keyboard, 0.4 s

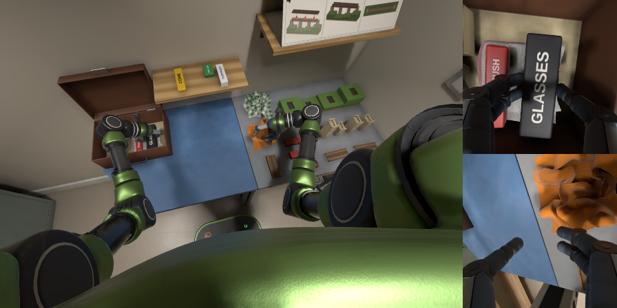R 141 777 443, -50 87 1, 87 50 -2, 46, tips 0 -32 145, 12 31 147, -12 31 147. L -390 806 454, -8 95 30, 97 0 23, 41, tips 0 29 145, 12 -29 146, -12 -29 146. Base. Camera 879, 0 91 41, 100 0 0

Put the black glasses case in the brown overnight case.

L> z4 thumb 0 13 2 index 0 -11 2 middle 0 -11 2
